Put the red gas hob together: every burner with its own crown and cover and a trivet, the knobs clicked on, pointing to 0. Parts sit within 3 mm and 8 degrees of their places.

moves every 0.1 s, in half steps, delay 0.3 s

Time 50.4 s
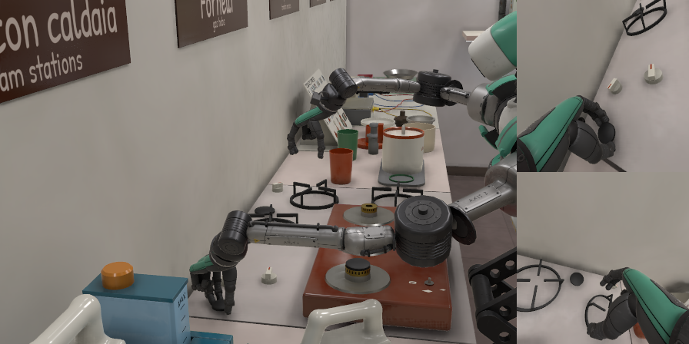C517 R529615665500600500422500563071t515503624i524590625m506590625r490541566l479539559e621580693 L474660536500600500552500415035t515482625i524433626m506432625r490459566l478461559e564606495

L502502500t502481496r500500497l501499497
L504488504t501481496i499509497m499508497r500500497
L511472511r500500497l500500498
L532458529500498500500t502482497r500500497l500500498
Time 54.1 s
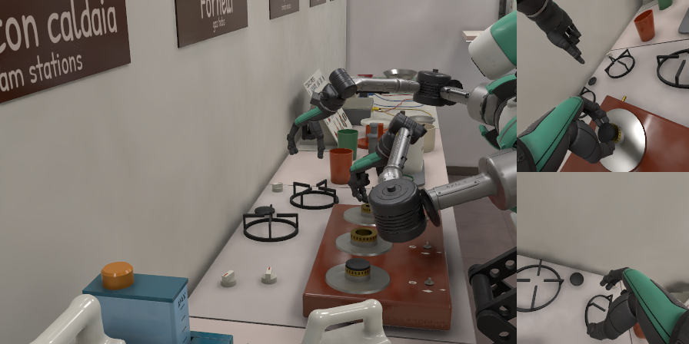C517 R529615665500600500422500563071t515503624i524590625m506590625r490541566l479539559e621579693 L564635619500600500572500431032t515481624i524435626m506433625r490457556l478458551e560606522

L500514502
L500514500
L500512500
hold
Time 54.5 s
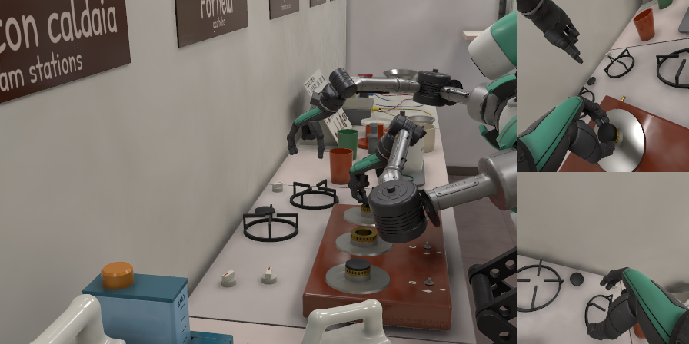C517 R529615665500600500422500563071t515503624i524590625m506590625r490541566l479539559e621579693 L564637621500600500572500431032t515480624i524435626m506433625r490457556l478458551e560607523

hold
hold
hold
hold
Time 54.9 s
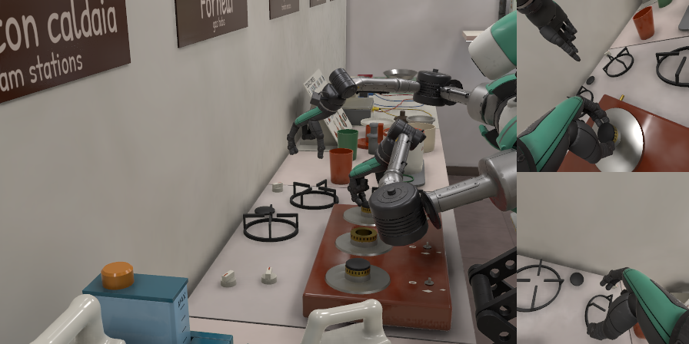C517 R529615665500600500422500563071t515503624i524590625m506590625r490541566l479539559e621579693 L564639621500600500572500431032t515481624i524435625m506433625r490457556l478458551e560608522

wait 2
R488510503500504500500t500499500i500501500m500502500 Lt501490499i499505499m500504499
R476522506500510500500 Lt501500500i500501500m500501500
R457542512500518500500 L500500498t500501500i500499500m500499500
R439556515500524502500i500501500 L500496498t500501500i500498500m500498500
R431564516500528502500 L500482498t500501500i500498500m500497500e494486502
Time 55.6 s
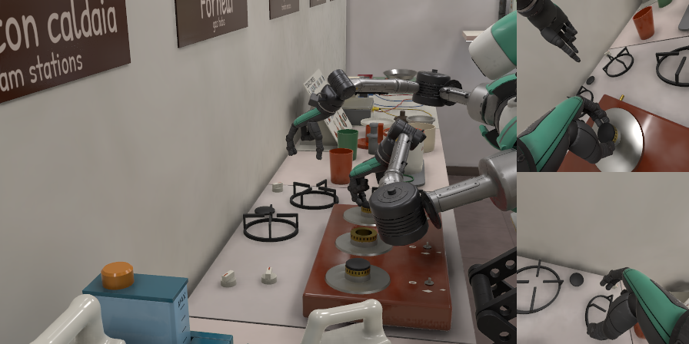C517 R527617665500600500425501566073t515503624i524590625m506591625r490541566l479539559e619580692 L564639621500600500572500431033t515481624i524434626m506433625r490457556l478458551e560608522

R431568518502530500500 L494466496t500502500i500497500m500497500
R431568518502530500500 L472448480t500507500i500488500m500490500r500500503l501502502
R431568518502530502500 L449440464t500506500m500490500r500501504l501502503
R437572515502528502500 L432444451t500502500r500502507l501502506
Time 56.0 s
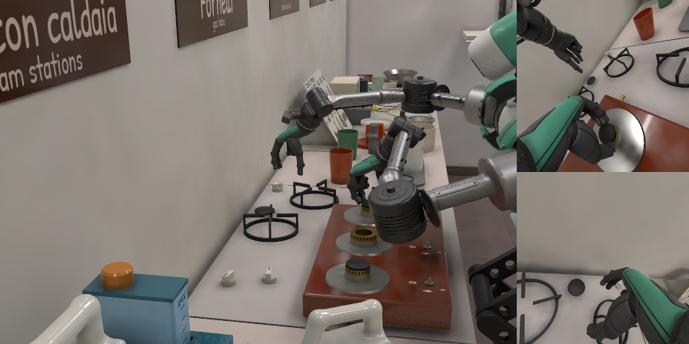C517 R513631669501600500439501579074t515502624i524591625m506591625r490541566l479539559e607585683 L564636620500600500572500431037t515483625i524432626m506430626r490457556l478458551e559606522

R447572512500522502500 L424450448l500501505
R467558509500514502500 L422454448t500498500r500500503l500501503
R486540503 L422456448r500500502l500500502e502474452
R498520502 L421456446r500500502l500500502
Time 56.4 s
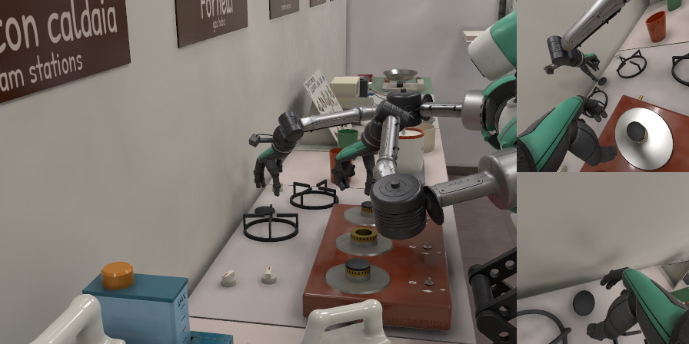C517 R499648672501600499457501590074t515502624i524591625m506591625r490541566l479539559e594591668 L548622609500600500572500431052t515487625i524420626m506420626r490459563l479461557e559601513

L421456446
L421456446r500500502
L421456446r500501501l501500501
L422456448
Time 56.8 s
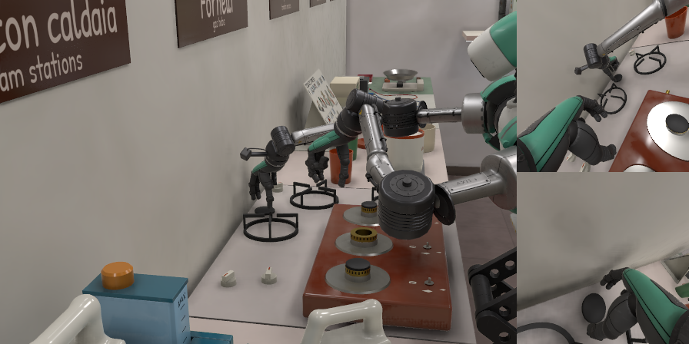C517 R498652673500600500458500591074t515502624i524591625m506591625r490541566l479539559e593594664 L533614599500600500572500431051t515487625i524420626m506420626r490459565l478461559e560596503

L422456448
L424458448
L423458446
L421460446
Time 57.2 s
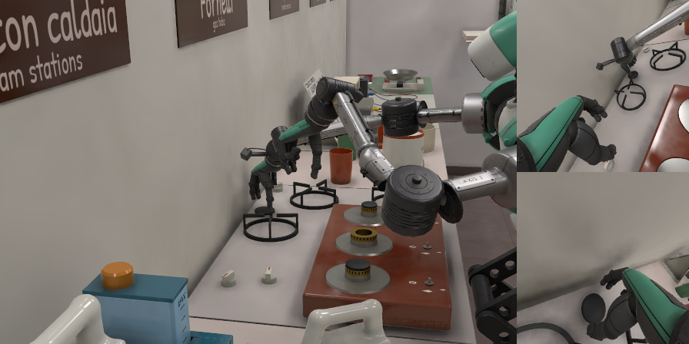C517 R498652673500600500458500591074t515502624i524591625m506591625r490541566l479539559e593593665 L516605587500600500572500431051t515486625i524420626m506420626r490460566l479461560e560592499

L426468450e498474502
L445488464
R500500498 L468506479
L487510491
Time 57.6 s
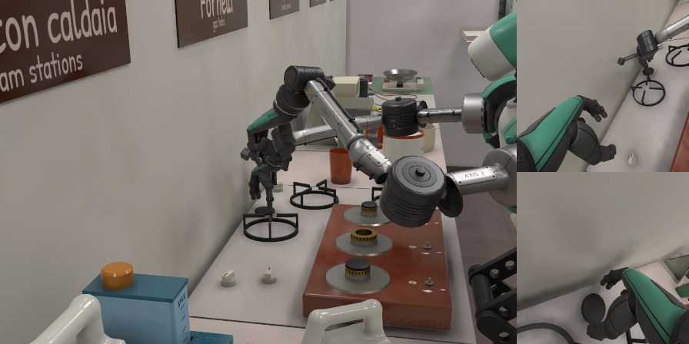C517 R498652673500600500458500591074t515502624i524591625m506591625r490541566l479539559e593593665 L498596575501600500573500431051t515486625i524420626m506420626r490460566l479461560e560587499

hold
hold
hold
hold
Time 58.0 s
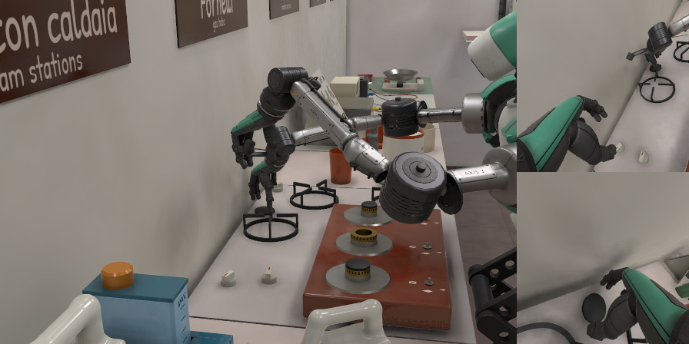C517 R498652673500600500458500591074t515502624i524591625m506591625r490541566l479539559e593593664 L495597573500600500573500431051t515486625i524420626m506420626r490460566l479461560e560587499

R504504502
R506512502
R508524501
R506530502
R504528502
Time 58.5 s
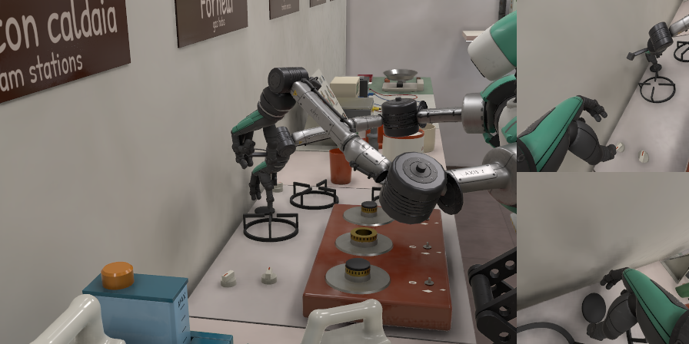C517 R499654673500600500458500591074t515502624i524591625m506591625r490541566l479539559e593594665 L495597573500600500573500431051t515486625i524420626m506420626r490460566l479461560e560587499

R502518500
R500508498
hold
hold
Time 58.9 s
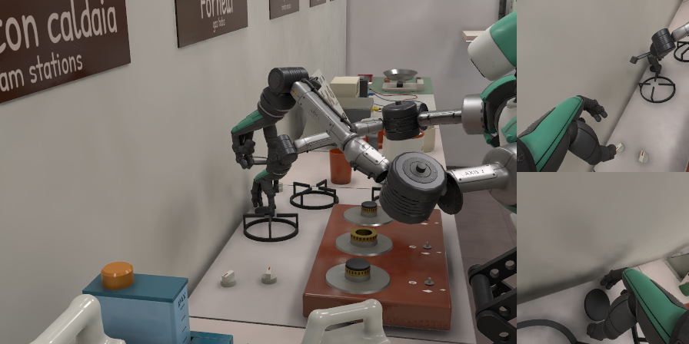C517 R499659673500600500458500591074t515502624i524591625m506591625r490541566l479539559e593596665 L495598573500600500573500431051t515486625i524420626m506420626r490460566l479461560e560587499

hold
Rt500505500i500495500m500495500
L500500500
Rt500505500i500495500
Rt500505500i500495500m500495500
Rt500505500i500495500m500495500
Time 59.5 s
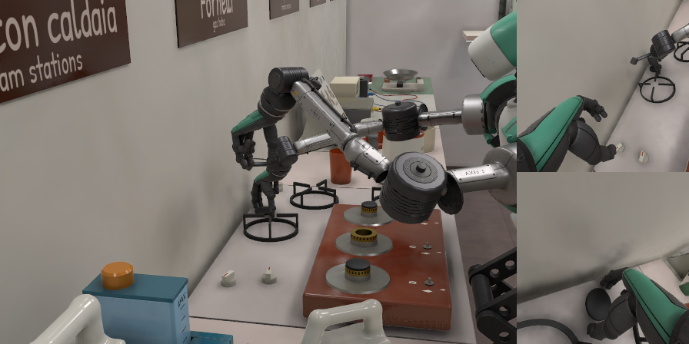C517 R499659673500600500458500591067t515506624i524587625m506589625r490541566l479539559e593596665 L495598573500600500573500431051t515486625i524420626m506420626r490460566l479461560e560587499

Rt500505500i500495500m500495500
Rt500505500i500495500m500495500
Ri500495500m500495500
Rt500499500i500495500m500495500
